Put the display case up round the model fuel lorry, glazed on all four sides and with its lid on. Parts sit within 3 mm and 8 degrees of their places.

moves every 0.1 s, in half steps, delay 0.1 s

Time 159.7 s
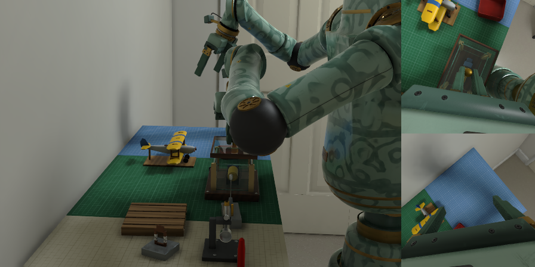C514 R505554641461589523550500586110e581542658 L521582536495590544600501509017e523550442

hold
L500498500
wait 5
L500500500
L498504500
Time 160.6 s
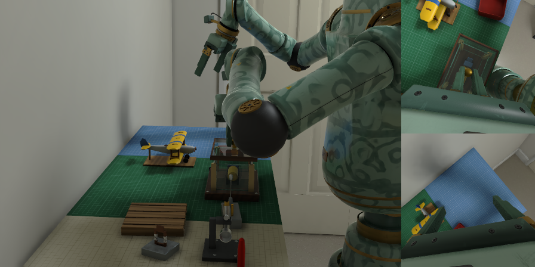C514 R505554641461589523550500586110e581542658 L521582536495590544600501509017e523550442

L498508498500500498500
L500510498
L500510500
L500510500
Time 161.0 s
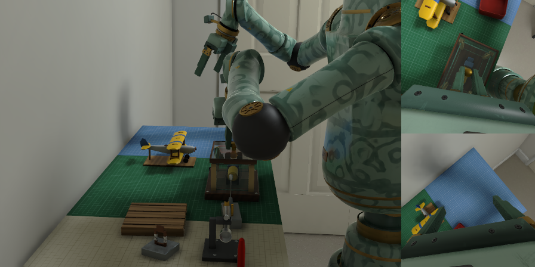C514 R505554641461589523550500586110e581542658 L520584536496590544600500509017e524551441

L502510500
L500510498
L500506498
L500502500
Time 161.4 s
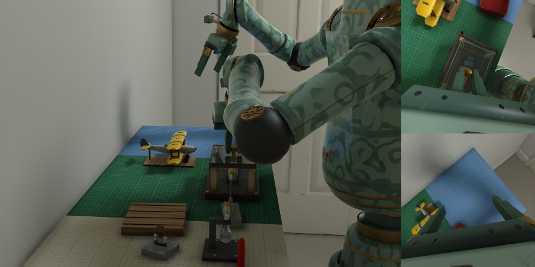C514 R505554641461589523550500586110e581542658 L520586536496590544600500509017e525552441

hold
hold
L500498500
hold
hold
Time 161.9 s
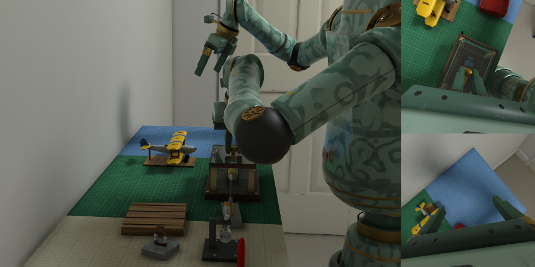C514 R505554641461589523550500586110e581542658 L520586536496590544600500509017e525552441

hold
L502500500500500500519
hold
hold
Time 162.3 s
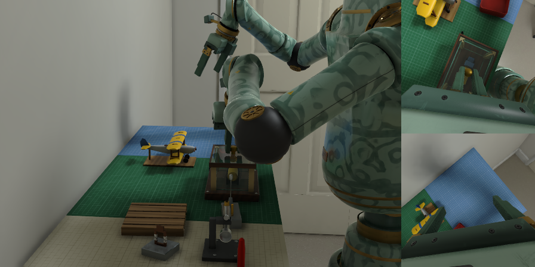C514 R505554641461589523550500586110e581542658 L520586536496590544600500509036e525552441

hold
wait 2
L500478498
L498456496
L488444488
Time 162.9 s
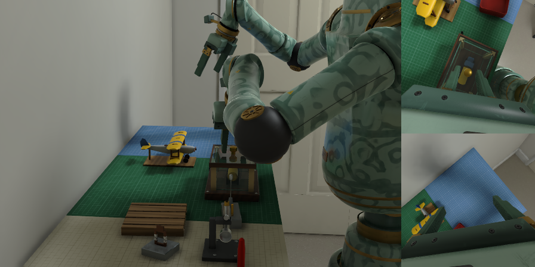C514 R505554641461589523550500586110e581542658 L520583536496590544600500509036e523549441

L477442475
L461448459
L453456451
L457468455
